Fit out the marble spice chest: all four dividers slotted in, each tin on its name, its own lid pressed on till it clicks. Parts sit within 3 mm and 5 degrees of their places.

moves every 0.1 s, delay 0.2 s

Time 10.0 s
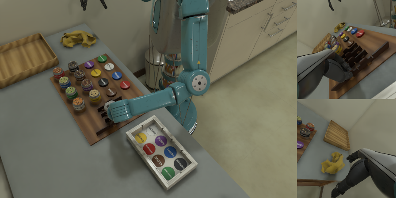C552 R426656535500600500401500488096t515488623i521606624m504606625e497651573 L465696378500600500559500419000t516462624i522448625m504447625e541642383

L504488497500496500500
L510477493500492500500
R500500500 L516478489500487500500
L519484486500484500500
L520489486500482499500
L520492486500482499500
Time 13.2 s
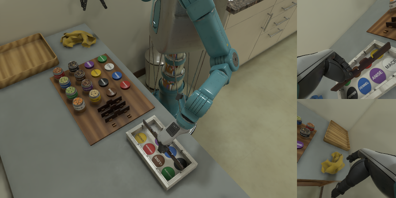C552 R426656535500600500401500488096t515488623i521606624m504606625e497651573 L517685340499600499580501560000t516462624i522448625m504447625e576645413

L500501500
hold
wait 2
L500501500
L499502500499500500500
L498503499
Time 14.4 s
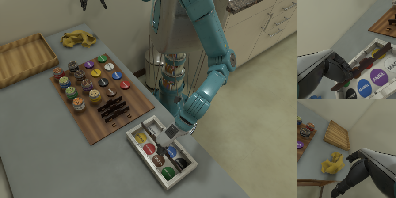C552 R426656535500600500401500488096t515488623i521606624m504606625e497651573 L515687339498600498580503560000t516462624i522448625m504447625e574646413

L503502502
L503501502
L503501502
hold
L499501499
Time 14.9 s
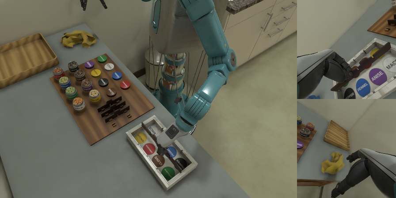C552 R426656535500600500401500488096t515488623i521606624m504606625e497651573 L516688340498600498580503560000t516462624i522448625m504447625e575646414

L497502498501500500500
L498502498
L500502500
L501501500
hold
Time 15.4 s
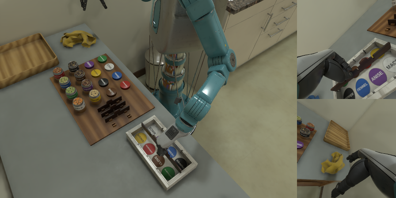C552 R426656535500600500401500488096t515488623i521606624m504606625e497651573 L516689340498600499580503560000t516462624i522448625m504447625e575646414

Li498509496
hold
hold
L500503500i500508497
L500508500500500501500
L500511500
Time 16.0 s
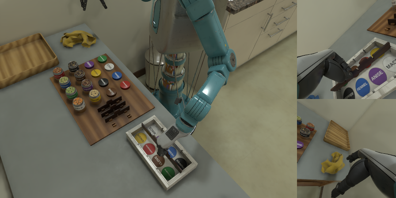C552 R426656535500600500401500488096t515488623i521606624m504606625e497651573 L516689340498600499580503560000t515462624i520448625m504447625e575646414

L500512500
L500510500
L500506501
L500502500
L500501500
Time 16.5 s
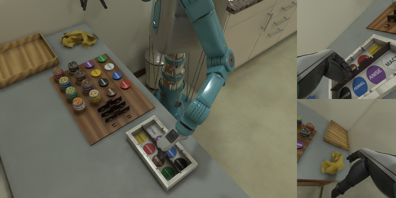C552 R426656535500600500401500488096t515488623i521606624m504606625e497651573 L516695340497600499580503560000t515462624i521448625m504447625e574647415

hold
hold
Lt501495498i499504498m500502499
Lt501500500i500500501m500501500
Lt500501500i500499500m500499500
L501500500t500501500i500498500m500498500
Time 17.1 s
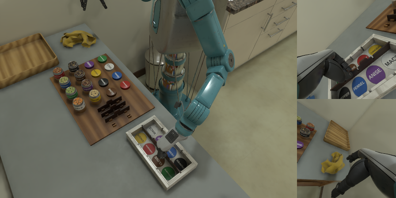C552 R426656535500600500401500488096t515488623i521606624m504606625e497651573 L516695340497600499580503560001t515463624i521447626m504447625e573647415

Lt500502500i500498499m500497500
L500500500t500502500i501493501m500497500
Lt500505500i500493498m500494500
Li500492497
Lt500502500i500490499
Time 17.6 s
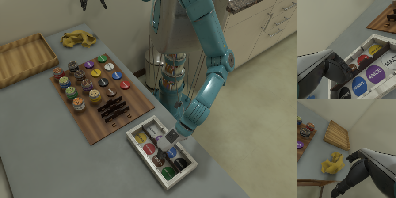C552 R426656535500600500401500488096t515488623i521606624m504606625e497651573 L516695340497600499580503560008t515467624i521445627m504443625e574647415

Lt500499500i500495500
Li500499501
hold
hold
L500499500
hold
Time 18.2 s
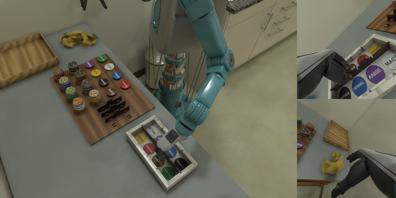C552 R426656535500600500401500488096t515488623i521606624m504606625e497651573 L516695340497600499580503560014t515468624i521439625m504439625e574647415

hold
hold
L500484500
L498468501500502500500
L492460507500507500500e507492490
L485459513500513499500e506491486
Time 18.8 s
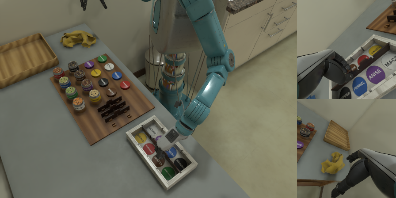C552 R426656535500600500401500488096t515488623i521606624m504606625e497651573 L516688340497600499580503560013t515468624i521439625m504439625e575645413

L480467517500517499500
L478478519500519500500
L477486520500519500500
L477490520500519500500
L477493519501519500500
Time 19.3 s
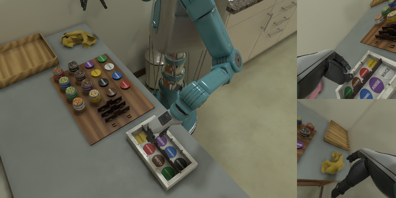C552 R426656535500600500401500488096t515488623i521606624m504606625e497651573 L506672349497600499594503533013t515468624i521439625m504439625e577641406

L477495519501519500500
L477496519500519500500
L478497519500520500500
L478499520500520499500
L477500519500519499500
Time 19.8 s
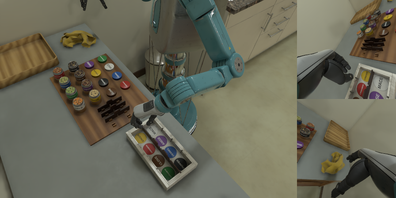C552 R426656535500600500401500488096t515488623i521606624m504606625e497651573 L494670359498600500600502501013t515468624i521439625m504439625e574639396

L477501519500519500500
L478502520500519500500
L478503519500519500500
L477504519500519500500
L477506519501519500500e476501486
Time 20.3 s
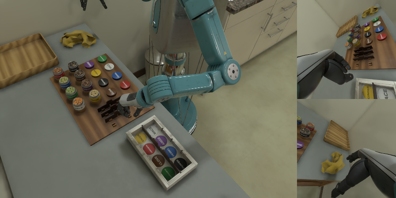C552 R426656535500600500401500488096t515488623i521606624m504606625e497651573 L482670370499600500593501464013t515468624i521439625m504439625e565637387

L477508520500519500500
L477511520500519500500
L478516519500519500500
L479526518500518500500
L480534517500516500500
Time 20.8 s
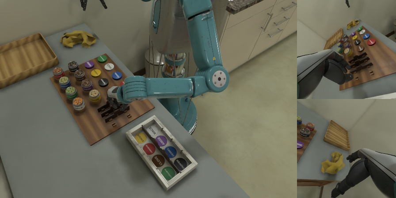C552 R426656535500600500401500488096t515488623i521606624m504606625e497651573 L470675380500600500575500433013t515468624i521439625m504439625e551637380

L486535512500511500500
L493531507500506500500
L498518503
L500506500
hold
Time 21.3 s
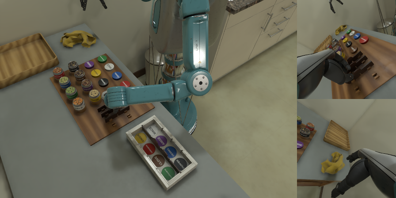C552 R426656535500600500401500488096t515488623i521606624m504606625e497651573 L462692387501600500558500419013t515468624i521439625m504439625e542641382

hold
L500504499
L499510499
L499513499
L500513500
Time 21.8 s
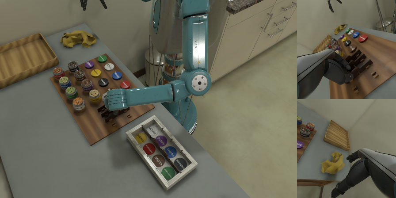C552 R426656535500600500401500488096t515488623i521606624m504606625e497651573 L463693386500600500559500419013t515468624i521439625m504439625e542641382

L500510500
L500507500
hold
hold
hold
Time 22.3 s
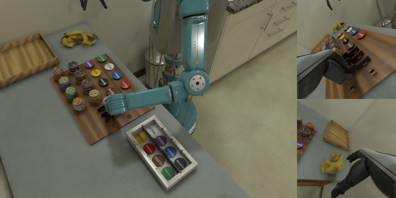C552 R426656535500600500401500488096t515488623i521606624m504606625e497651573 L462699386500600500559500419013t515468624i521439625m504439625e541642383

Lt500496500i500504500m500505500
hold
Lt500496500i500505500m500505500
Lt500496500i500505500m500505500
Li500505500m500505500
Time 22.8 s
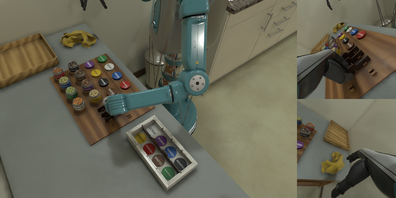C552 R426656535500600500401500488096t515488623i521606624m504606625e497651573 L462699386500600500559500419007t515465624i521442625m504443625e541642383

Lt500496500i500505500m500505500
Lt500497499i500502499m501501499
Lt501491497i500505498m501502498
Lt502485494i499508496m501504497
Lm500505497
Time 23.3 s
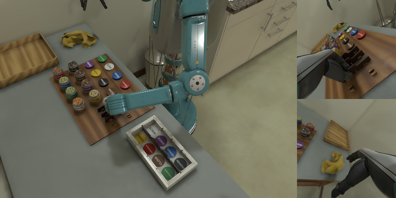C552 R426656536500600500401500488096t515488623i521606624m504606625e497651573 L462699386500600500559500419001t515463625i521447626m504446626e541642383

Lt501486495i499510496m500507497
hold
hold
L504487496
L510475490
